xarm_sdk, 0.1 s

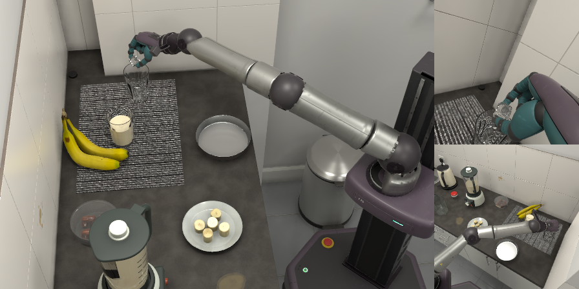R 223 -840 172, 29 -37 -88, -15 -93 35, 12, tips 15 27 124, 15 64 125, 7 45 64, -10 42 58, -22 41 52. Camera 1262 321 1593, -50 -40 -77, -63 78 1
arm.set_servo_cartesian([222.7, -839.6, 171.8, 158.6, -18.6, -1.8])
arm.set_gripper_position(108)
arm.move_thumb(15.3, 27.3, 124.0)
arm.move_index(15.3, 64.0, 125.3)
arm.move_middle(6.6, 44.9, 64.2)
arm.move_ring(-10.4, 42.2, 57.5)
arm.move_little(-21.8, 41.1, 52.4)

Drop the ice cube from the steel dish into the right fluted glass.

arm.set_servo_cartesian([218.6, -839.9, 168.6, 158.8, -15.6, -2.4])
arm.set_gripper_position(0)
arm.move_thumb(16.1, 34.6, 122.2)
arm.move_index(16.3, 56.9, 123.4)
arm.move_middle(6.6, 45.0, 64.1)
arm.move_ring(-10.1, 42.0, 57.6)
arm.move_little(-21.2, 40.2, 53.1)
